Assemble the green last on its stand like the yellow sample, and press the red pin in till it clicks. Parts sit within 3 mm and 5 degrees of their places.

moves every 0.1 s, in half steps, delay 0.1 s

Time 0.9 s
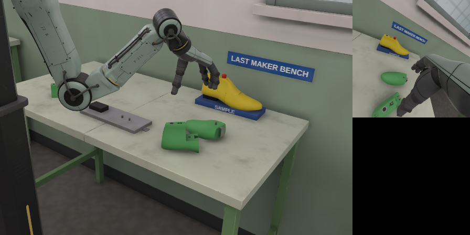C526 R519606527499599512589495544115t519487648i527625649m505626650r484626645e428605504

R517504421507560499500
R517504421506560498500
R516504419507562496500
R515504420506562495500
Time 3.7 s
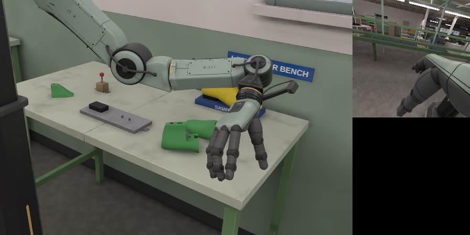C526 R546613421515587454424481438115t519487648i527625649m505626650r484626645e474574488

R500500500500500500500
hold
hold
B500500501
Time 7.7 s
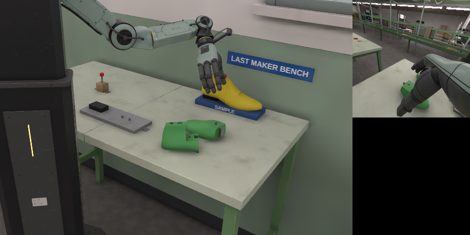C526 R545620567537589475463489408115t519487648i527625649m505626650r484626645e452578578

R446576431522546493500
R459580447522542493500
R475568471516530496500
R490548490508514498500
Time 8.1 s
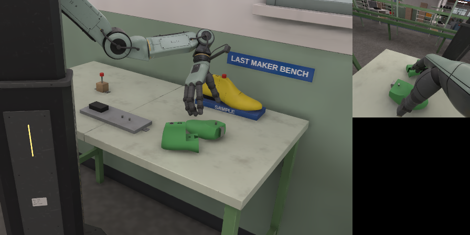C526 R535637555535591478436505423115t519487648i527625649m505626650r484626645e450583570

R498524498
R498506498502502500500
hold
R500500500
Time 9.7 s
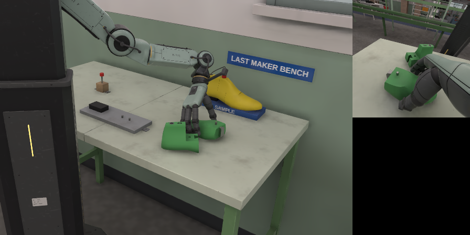C526 R535655555535591478436506423093t520500649i527612650m505613650r484613645e453580570

Rt500504500i500496500m500495500r500495500
Rt500504500i500496500m500495500r500495500
Rt500504500i500496500m500495500r500495500
Rt500499500i500496500m500495500r500495500
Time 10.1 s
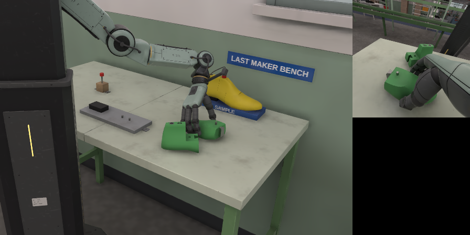C526 R535655555535591478436506423084t520503649i527606650m505607650r484606645e453580570

Ri500496500m499500500r500495500
Ri500496500m500501500r499500500
Ri500496500m500501500r500501500
Ri500496500
Rt500507501i500498500m500498500r500499500
Rt500522500i500489499m500494499r500497500
Rt501537497i500481498m500489499r500495500
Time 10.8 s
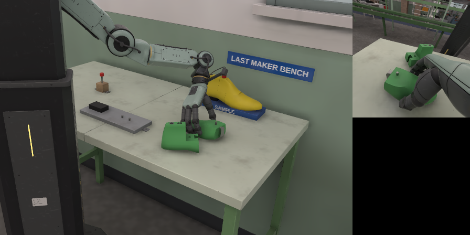C526 R535655555535591478436506423083t520503649i527603650m505606650r484605645e453580570

Rt502541495i500477498m500488499r500494500
R500494500t502541494i500476497m500487498r500494500
R502470498t502541494
R502446498m501487498r501494500
R490442506500492500500
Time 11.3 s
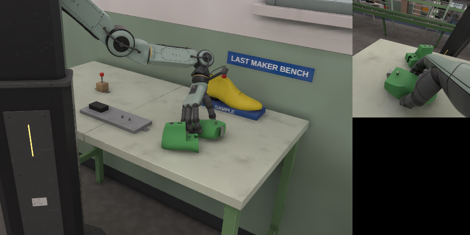C526 R536651555535591478436506423078t520506649i527602650m505605650r483604645e451581570

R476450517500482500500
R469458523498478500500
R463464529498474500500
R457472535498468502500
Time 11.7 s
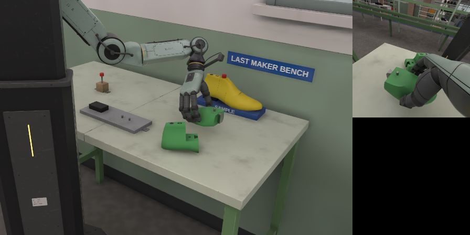C526 R529639560537591484450506414078t521506649i528601650m505605650r484604645e439591569

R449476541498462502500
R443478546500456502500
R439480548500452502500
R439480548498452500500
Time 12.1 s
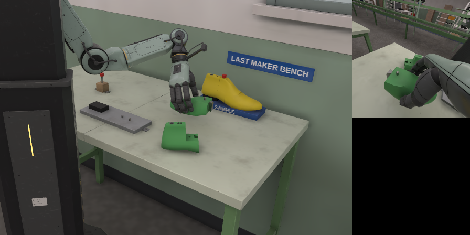C526 R519635569539592495476505403053t521523648i528590649m506599649r484601645e421600567

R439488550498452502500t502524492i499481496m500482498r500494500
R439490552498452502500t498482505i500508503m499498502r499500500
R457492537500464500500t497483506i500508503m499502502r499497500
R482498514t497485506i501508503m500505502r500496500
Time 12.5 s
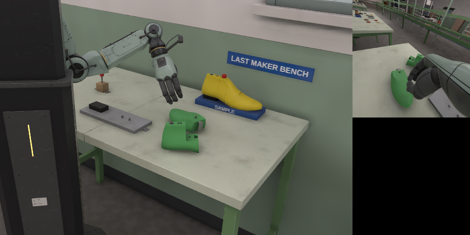C526 R505631580538592507512503401020t521542645i527577648m505586649r484596645e405606563

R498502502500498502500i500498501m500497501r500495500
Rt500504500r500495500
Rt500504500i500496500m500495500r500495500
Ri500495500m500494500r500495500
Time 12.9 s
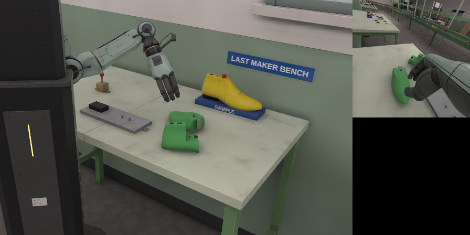C526 R505631581537593508515503401028t519535648i527579650m505586650r484591645e405606563

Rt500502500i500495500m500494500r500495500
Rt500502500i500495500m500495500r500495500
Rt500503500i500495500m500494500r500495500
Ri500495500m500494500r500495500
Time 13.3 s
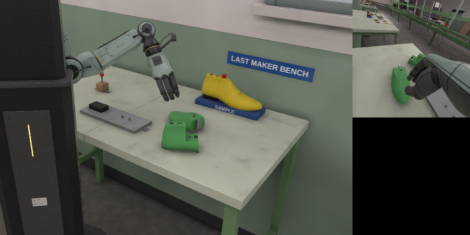C526 R504631581537592508515503401019t520538649i527573650m505579650r484585645e405606563

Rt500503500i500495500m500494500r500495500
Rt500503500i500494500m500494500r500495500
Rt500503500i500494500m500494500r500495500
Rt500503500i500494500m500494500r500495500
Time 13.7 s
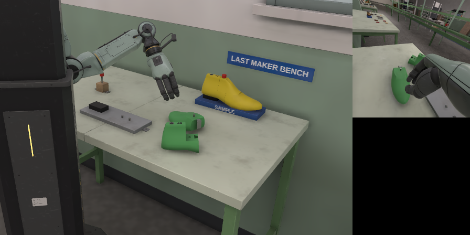C526 R504631581537593508515503401009t520542649i527567650m505572650r484578645e405606563

Rt500504500m500494499r500495500
R498500504500498500500t500499500i500506499m500502499r500495500
R491498520500486502500t500494500i500514501m500507500r500500499
R483498542498472504500t500490500i500514500m500511500r500505500
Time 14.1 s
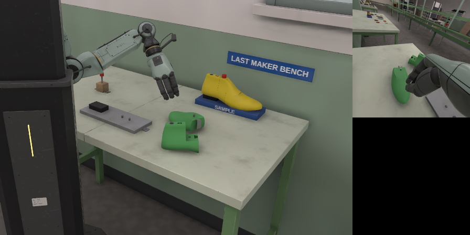C526 R504631582537593509517503401004t520544649i527565650m505568649r484572646e404606563

R474498567496456504500t500489500i500512500m500511500r500509500
R468498583496444504500t500489500i500510499m500511500r500511500
R464498589496438506500t500489500i500511500m500511500r500511500
R464498593496438506500t500488500i500511500m500511500r500511500
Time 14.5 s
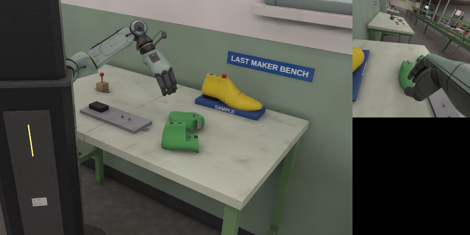C526 R497631600526595519555501417035t520529649i527584650m505584650r484584645e399607562

R464498593496438504500t500488500i500511500m500511500r500511500
R464498593498438502500t500488500i500511500m500511500r500511500
R464498593498436502500t500488500i500511500m500511500r500511500
R462498593498436502500t500488500i500511500m500511500r500511500
